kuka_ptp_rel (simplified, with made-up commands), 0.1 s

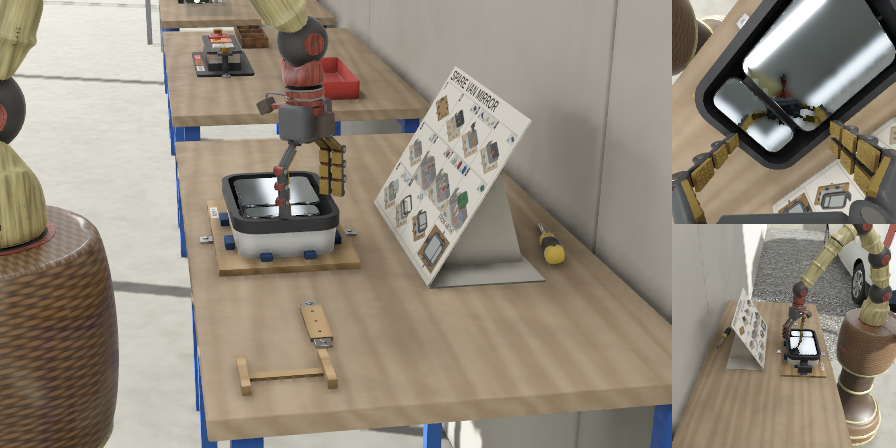R joints 5 20 14 111 -3 33 61, 541 -50 80, 2 -3 -100, 89 45 1, 132. Torso joints 229. Base. Camera -338 -1538 658, 50 80 -33, 85 -53 1

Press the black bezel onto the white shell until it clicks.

PTP_REL {A1 -0.01, A2 0.13, A3 0.08, A4 -0.04, A5 -0.02, A6 -0.17, A7 0.03}
